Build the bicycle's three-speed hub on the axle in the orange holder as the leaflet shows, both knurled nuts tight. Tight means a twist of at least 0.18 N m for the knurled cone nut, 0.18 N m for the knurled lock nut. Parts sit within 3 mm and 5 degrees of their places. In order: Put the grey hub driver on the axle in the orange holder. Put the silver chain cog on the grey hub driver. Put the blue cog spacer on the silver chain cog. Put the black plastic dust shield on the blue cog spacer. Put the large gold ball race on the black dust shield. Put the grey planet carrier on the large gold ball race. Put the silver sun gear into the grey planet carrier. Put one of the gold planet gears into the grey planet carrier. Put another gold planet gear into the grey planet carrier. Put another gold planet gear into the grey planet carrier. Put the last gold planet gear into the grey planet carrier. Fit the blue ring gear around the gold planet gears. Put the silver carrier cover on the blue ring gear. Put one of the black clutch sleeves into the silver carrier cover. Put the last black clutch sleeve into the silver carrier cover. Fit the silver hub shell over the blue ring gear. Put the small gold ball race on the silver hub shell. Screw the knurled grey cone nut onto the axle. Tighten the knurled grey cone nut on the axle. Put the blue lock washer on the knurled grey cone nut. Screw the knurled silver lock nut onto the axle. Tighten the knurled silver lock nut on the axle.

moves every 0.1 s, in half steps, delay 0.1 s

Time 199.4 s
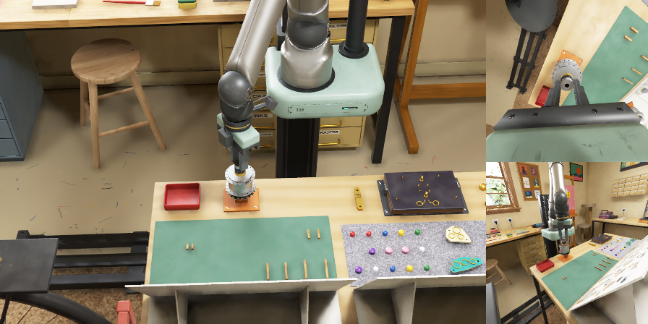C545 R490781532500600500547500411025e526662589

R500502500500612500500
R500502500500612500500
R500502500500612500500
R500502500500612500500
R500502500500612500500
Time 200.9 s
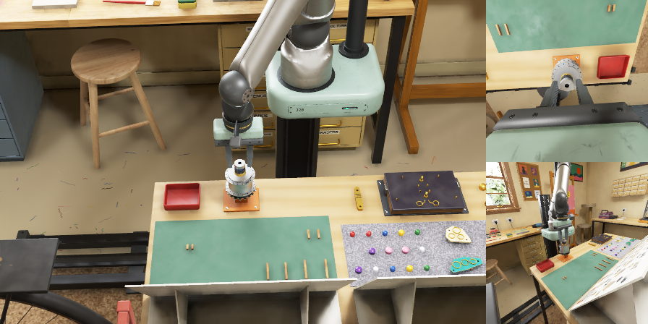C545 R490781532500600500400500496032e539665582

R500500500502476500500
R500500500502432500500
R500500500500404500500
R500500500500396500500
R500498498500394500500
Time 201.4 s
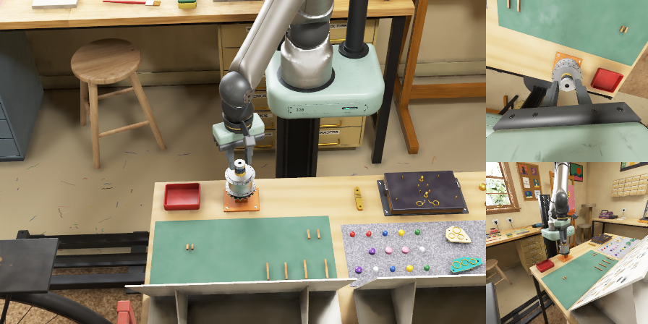C545 R490782532499600500412500453032e536664583

R500498500500394500500
R500500500500394500500
R500500500500394500500
R500500500500394500500
R500500500500394500500
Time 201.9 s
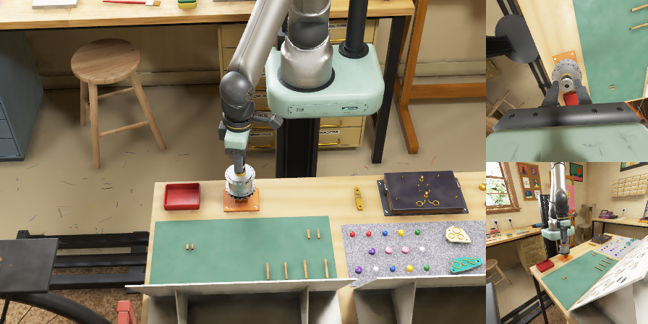C545 R490781532499600500494499400032e529662587

R500500500502394500500
R500500500502394500500
R500500500500394500500
R500500500500394498500
R500500500502394500500
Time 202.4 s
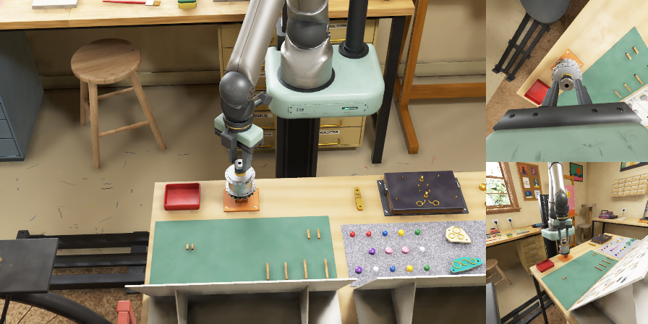C545 R490781532499600499582500443032e524662590

R500500500500394500500
R500500500500394500500
R500500500500396500500
R500500500500396500500
R500500500500394500500
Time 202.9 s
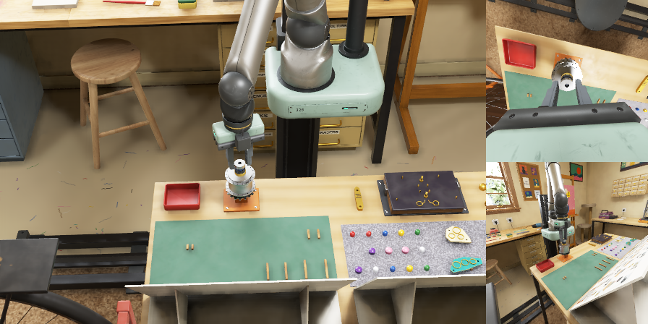C545 R490781532500600500592500540032e519662592

R500500500500394500500
R500500500500394500500
R500500500500394500500
R500500500500394500500
R500500500500404500500
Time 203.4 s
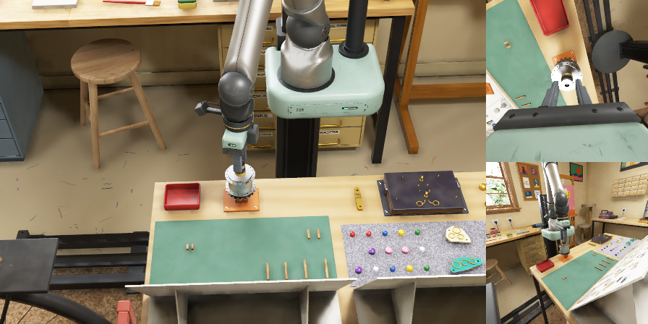C545 R490781532500600500514500599032e515662594

R500500500500424500500
R500500500500446500500
R500500500500462500500
R500500500500478500488
R500500500500492500500
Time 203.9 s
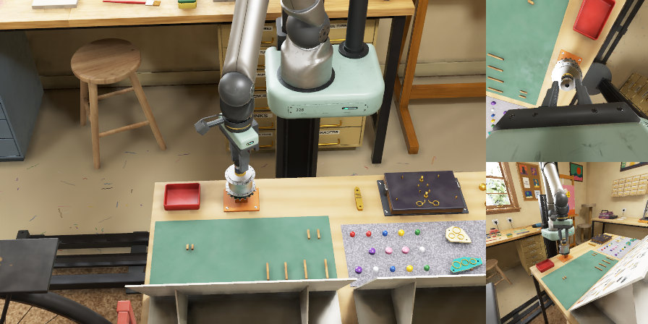C545 R490781532500600500450500586032e511662596

hold
hold
R500500500500524500494
R500500500500568500500
R500500500500598500500
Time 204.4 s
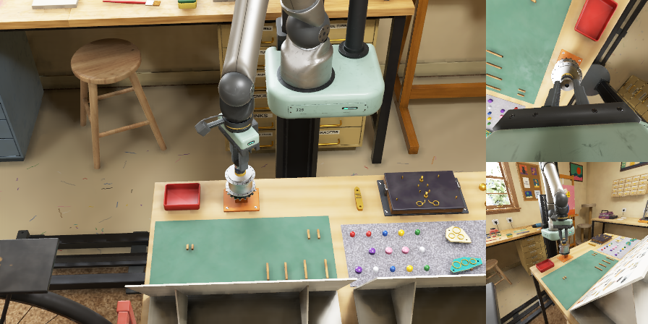C545 R490781532500600500453500588025e511662595

R500500500500606500500
R500500500500606500500
R500500500500606500500
R500500500500608500500
R500500500500608500500
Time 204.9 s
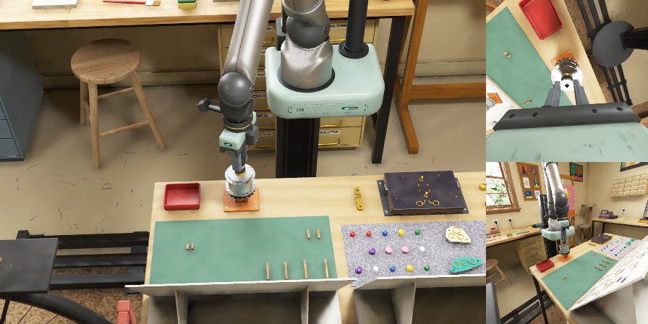C545 R490781532500600500547500588025e516662593

R500500500500606500500
R500500500500606500500
R500500500500606500500
R500500500500606500500
R500500500500606500500
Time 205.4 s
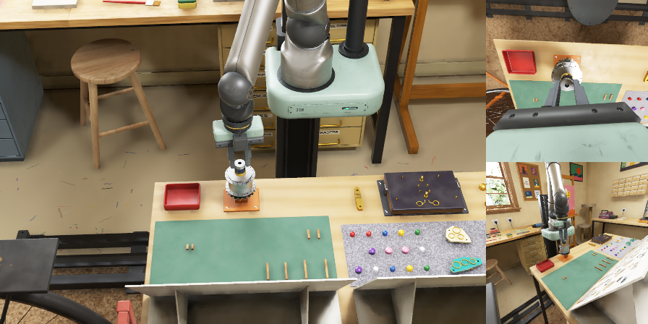C545 R490781532500600500599500515025e521662591

R500500500500608500500
R500500500500608500500
R500500500500606500500
R500500500500606500500
R500500500500606500500
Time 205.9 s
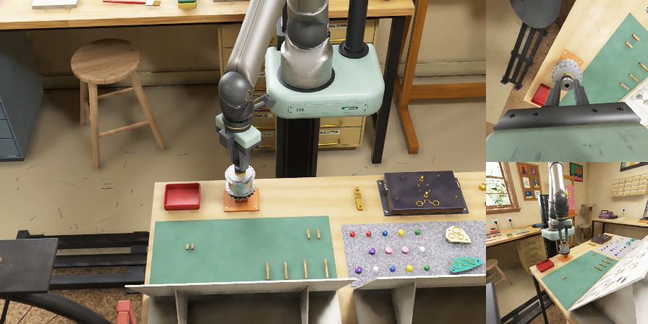C545 R490781532500600500555500417025e526662589

R500500500500606500500
R500500500500606500500
R500500500500606500500
R500500500500606500500
R500500500500606500500
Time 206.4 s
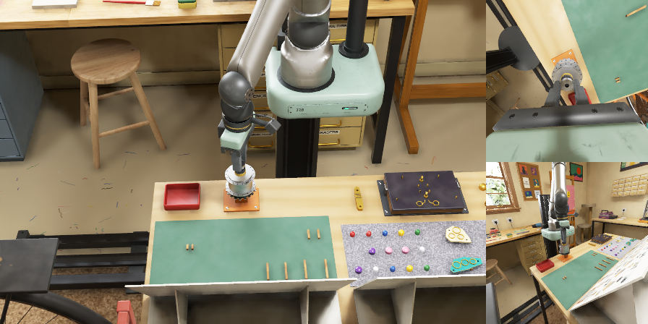C545 R490782532500600500458500409025e531663586

R500500500500608500500
R500500500500608500500
R500500500500606500500
R500500500500582500500
R500500500500538500500
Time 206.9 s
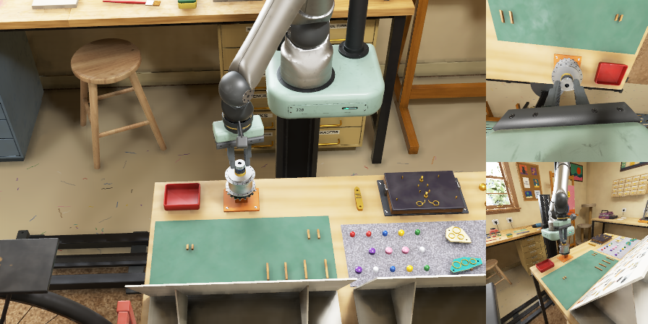C545 R490782532500600500401500490025e538665582

hold
hold
R500500500500500500510
R500500500500500500507
hold
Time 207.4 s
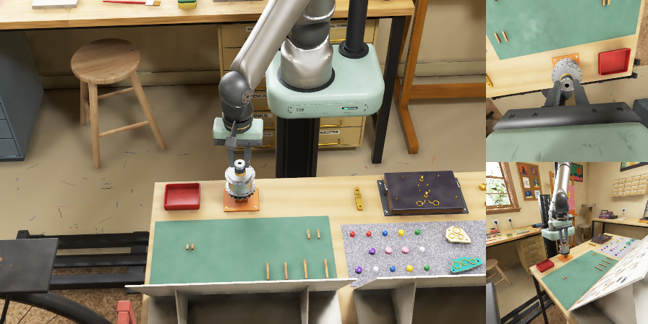C545 R490782532500600500400500507027e540665581

hold
R500500500500492500500
R500500500500454500500
R500500500500414500500
R500500500500398500500
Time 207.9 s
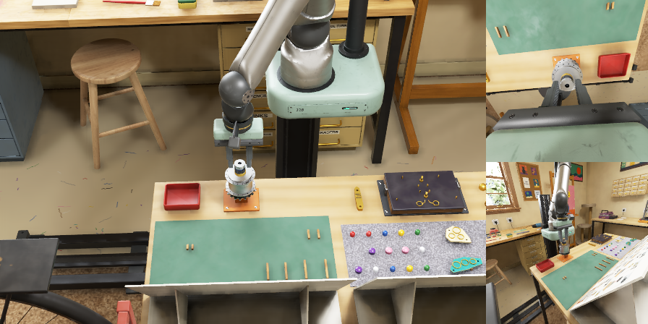C545 R490782532500600500400500491032e538665582

R500500500500394500500
R500498500500394500500
R500500500500394500500
R500500500500394500500
R500500500500394500500
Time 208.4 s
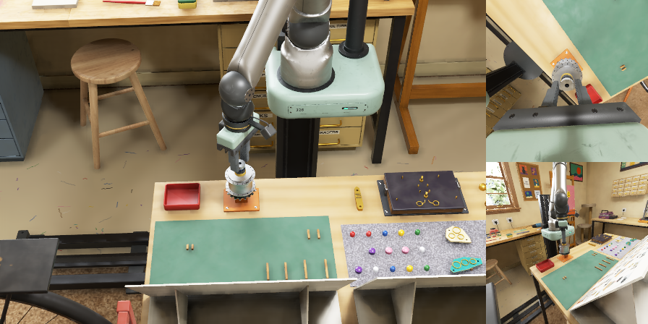C545 R490782532500600500454500411032e532663586

R500500500500394500500
R500500500500394500500
R500500500500394500500
R500500500500396500500
R500500500502396500500
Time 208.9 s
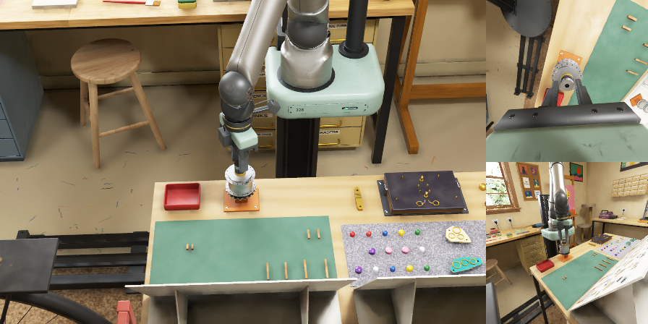C545 R490782532500600499552500415032e526662589

R500500500502394500500
R500500500500394500500
R500500500500394500500
R500500500500394500500
R500500500500394500500
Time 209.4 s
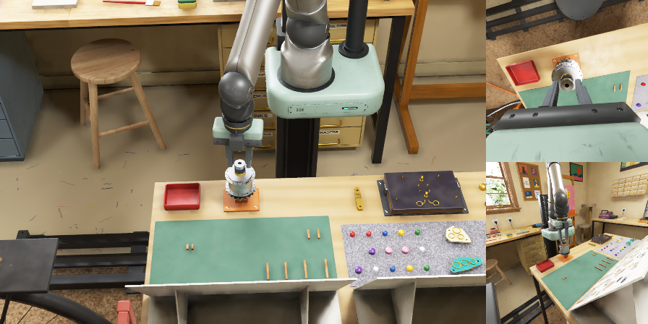C545 R490782532500600500600500500032e521662591

R500500500500394500500
R500500500500394500500
R500500500500394500500
R500500500500394500500
R500500500500394500500
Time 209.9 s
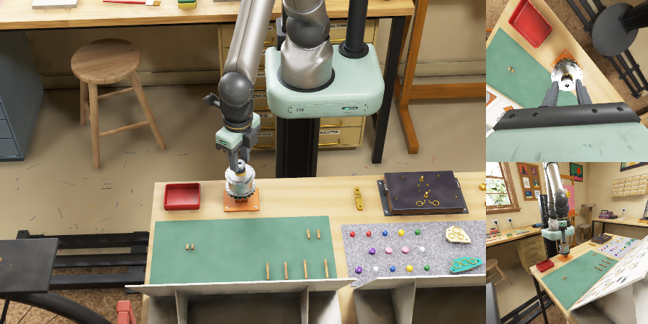C545 R490781532500600500552500585032e516662593

R500500500500398500500
R500500500500414500500
R500500500500434500500
R500500500500454500500
R500500500500470500488
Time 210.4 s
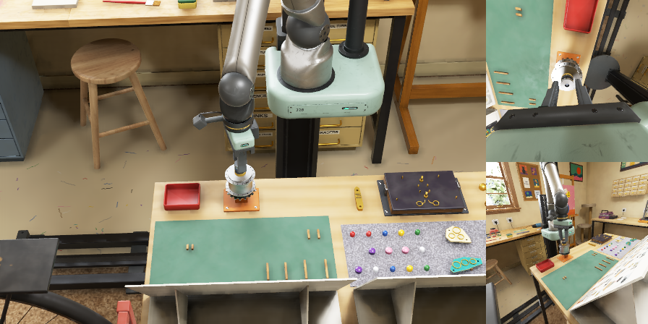C545 R490781532500600500469500595032e512662595

R500500500500486500500
hold
hold
R500500500500508500494
R500500500500546500500
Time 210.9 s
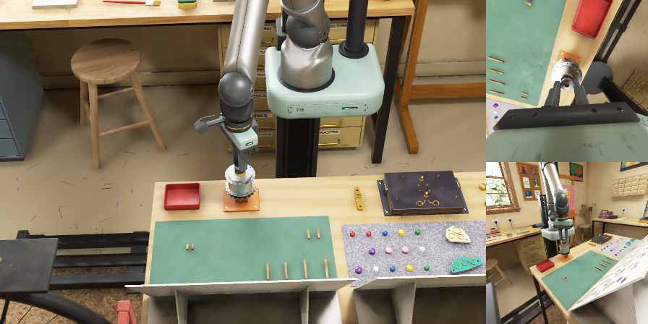C545 R490782532500600500456500590025e511662595

R500500500500586500500
R500500500500602500500
R500500500500606500500
R500500500500608500500
R500500500500606500500
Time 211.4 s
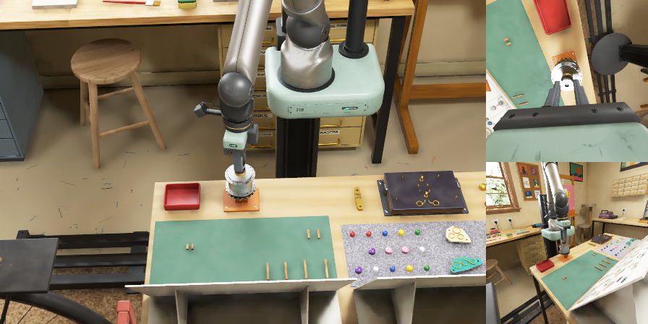C545 R490782532500600500529500596025e515662594

R500500500500606500500
R500500500500606500500
R500500500500606500500
R500500500500606500500
R500500500500606500500
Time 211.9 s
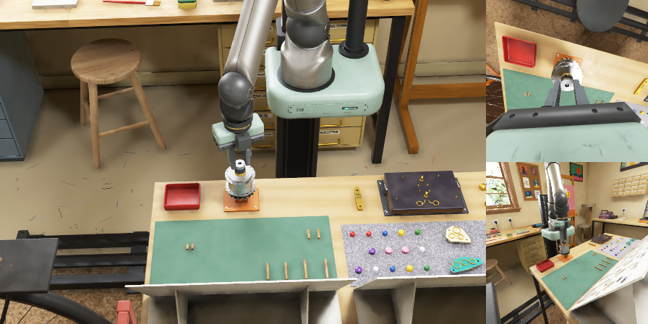C545 R490782532500600500597500525025e520662592

R500500500500608500500
R500500500500608500500
R500500500500606500500
R500500500500606500500
R500500500500606500500
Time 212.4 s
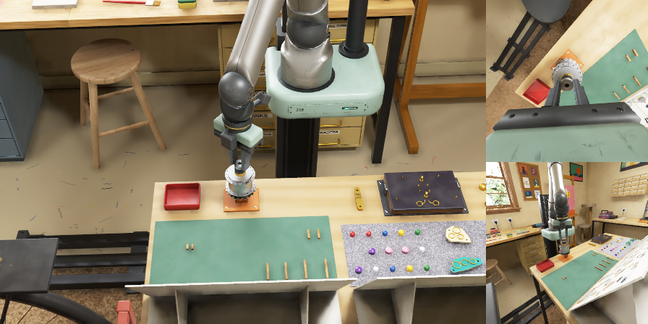C545 R490782532500600500571500430025e525662589

R500500500500606500500
R500500500500606500500
R500500500500606500500
R500500500500606500500
R500500500500606500500
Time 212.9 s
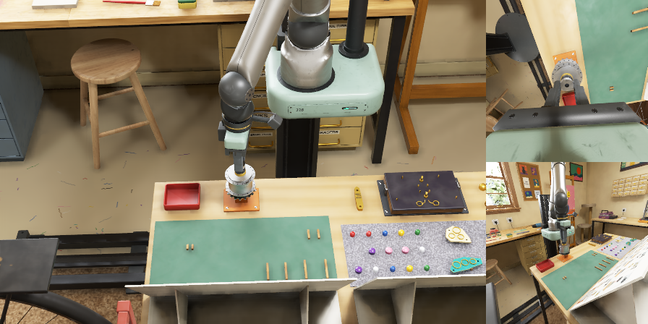C545 R490782532500600500477500403025e530663586

R500500500500608500500
R500500500500608500500
R500500500500606500500
R500500500500606500500
R500500500500598500500
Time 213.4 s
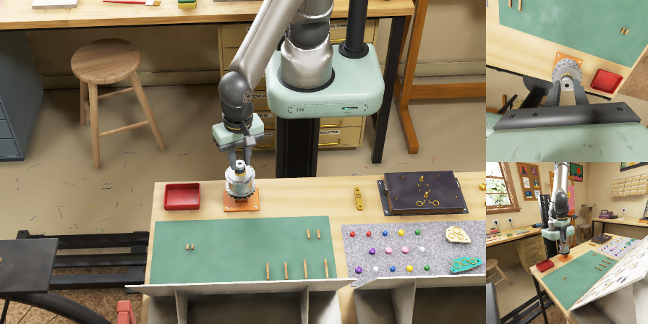C545 R490782532500600500405500470025e537664583

R500500500500560500500
R500500500500520500500
hold
R500500500500500500500
R500500500500500500510
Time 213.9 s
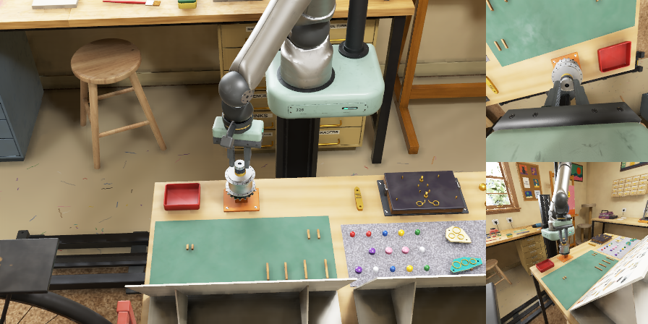C545 R490782532500600500401500517025e540666581

R500500500500500500507
hold
hold
R500500500500492500500
R500500500500454500500
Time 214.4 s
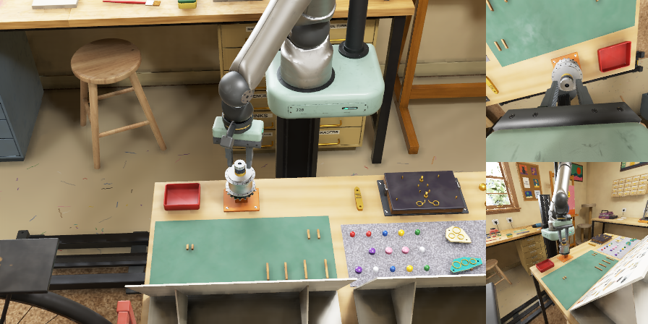C545 R490782532500600500401500517032e540666581

R500500500500412500500
R500500500500396500500
R500500500500392500500
R500500500500392500500
R500500500500392500500
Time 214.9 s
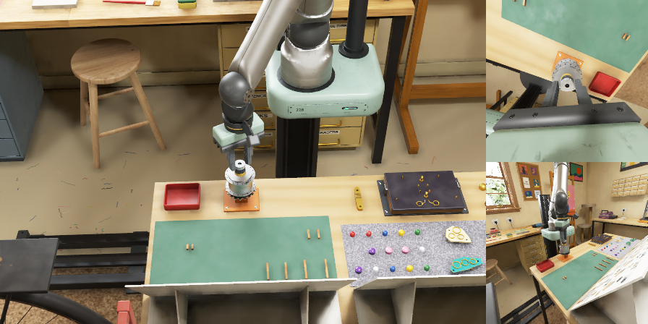C545 R490782532500600500417500444032e535664584

R500500500500392500500
R500500500500392500500
R500500500500392500500
R500500500500392500500
R500500500500394500500
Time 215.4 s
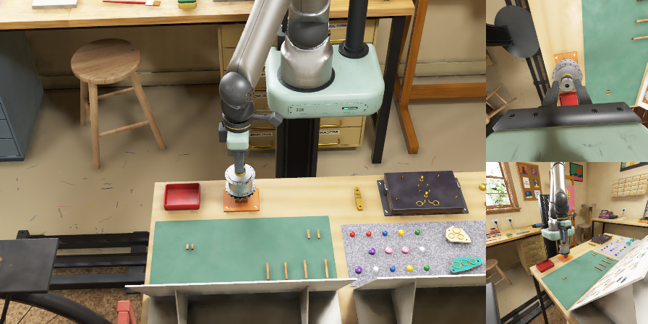C545 R490782532500600500507500400032e528662587

R500500500500392500500
R500498500500392500500
R500498500502392500500
R500500500502392500500
R500502500500392500500
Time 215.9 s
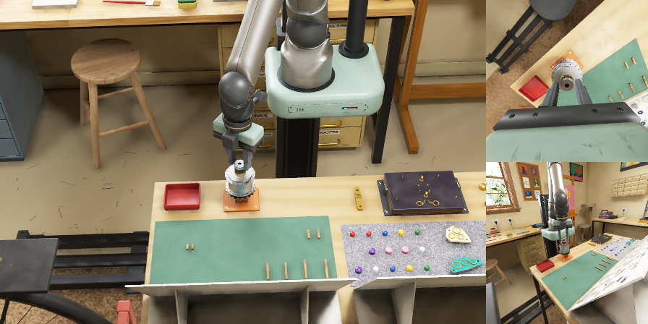C545 R490782532500600500590500456032e523662590

R500500500500392500500
R500500500500392500500
R500500500500392500500
R500500500500392500500
R500500500500392500500
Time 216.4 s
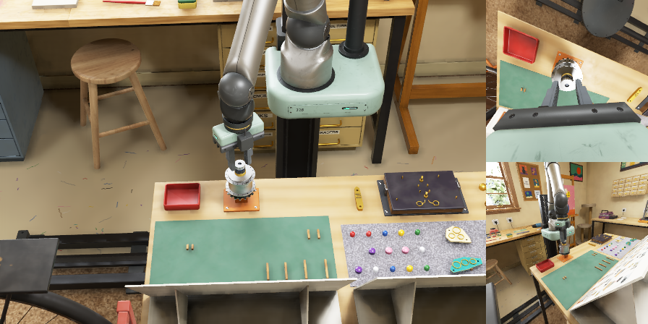C545 R490782532500600500589500546032e518662592

R500500500500392500500
R500500500500392500500
R500500500500392500500
R500500500500392500500
R500500500500396500500
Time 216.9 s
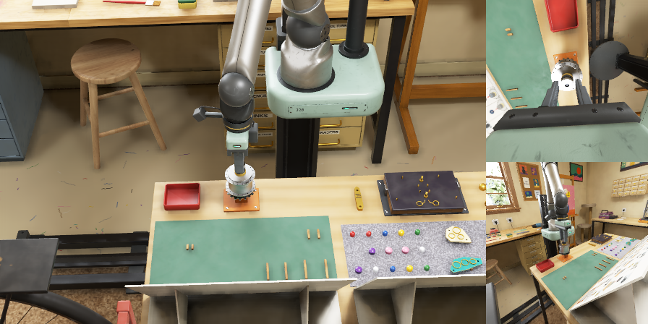C545 R490782532500600500494500600032e513662595

R500500500500414500500
R500500500500434500500
R500500500500452500500
R500500500500470500488
R500500500500486500500
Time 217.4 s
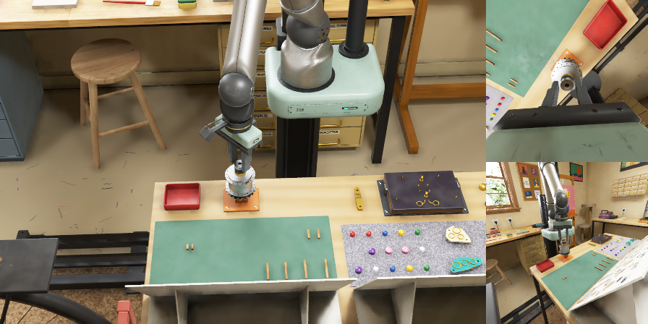C545 R490782532500600500428500569032e509663596

hold
hold
R500500500500506500500
R500502500500544500494
R500502500500586500500
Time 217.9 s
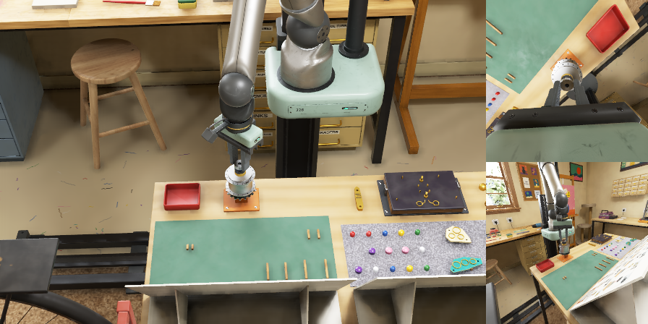C545 R490782532500600500424500565025e509663596

R500502500500604500500
R500502500500608500500
R500502500500608500500
R500502500500608500500
R500502500500608500500
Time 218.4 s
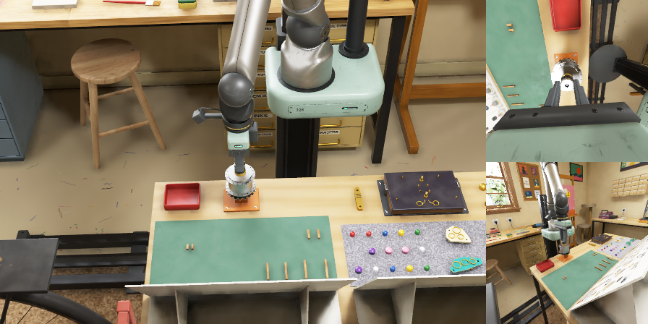C545 R490782532500600500508500600025e514662594

R500502500500608500500
R500502500500608500500
R500502500500606500500
R500502500500606500500
R500502500500606500500
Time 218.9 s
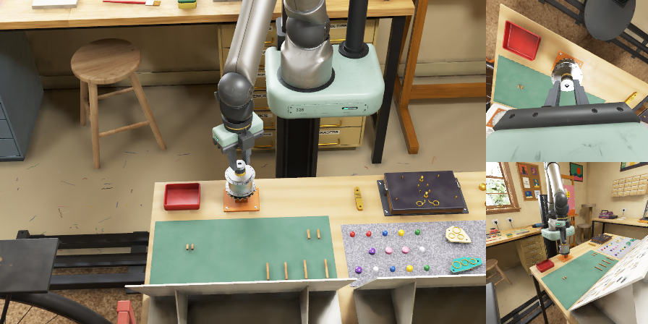C545 R490782532500600500585500553025e519662592

R500502500500606500500
R500502500500608500500
R500502500500608500500
R500502500500606500500
R500502500500606500500
